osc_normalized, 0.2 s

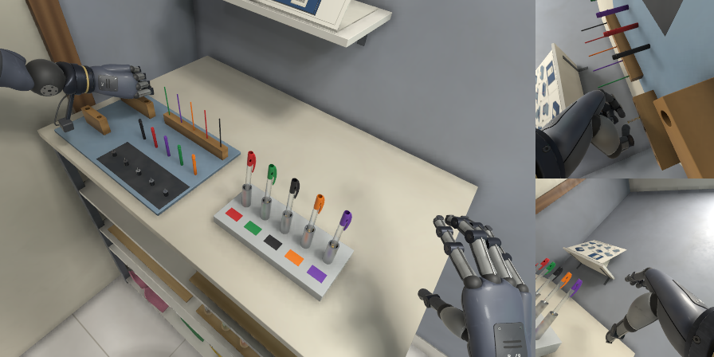R 542 -253 179, 68 60 -42, 31 28 91, 96, tips 15 -12 123, 21 106 124, 4 106 125, -13 107 122, -28 104 102. L 624 514 84, 80 42 -43, -47 88 0, 6, tips 18 -32 106, 18 -63 108, 7 -43 74, -10 -40 66, -21 -39 60. Base. Camera 214 -182 553, 58 38 -72, 61 -79 8

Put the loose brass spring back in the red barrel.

[0.000, 0.000, 0.000, 0.000, 0.000, 0.000, -1.00, 0.000, 0.000, 0.000, 0.000, 0.000, 0.000, 0.000, 0.000, 0.000, 0.000, 0.000, 0.000, 0.000, 0.000, 0.000, -0.005, -0.003, -0.058, -0.001, -0.007, -0.005, 0.87, 0.000, 0.000, 0.000, 0.000, 0.000, 0.000, 0.000, 0.000, 0.000, 0.000, 0.000, 0.000, 0.000, 0.000, 0.000, 0.000, 0.000, 0.000]
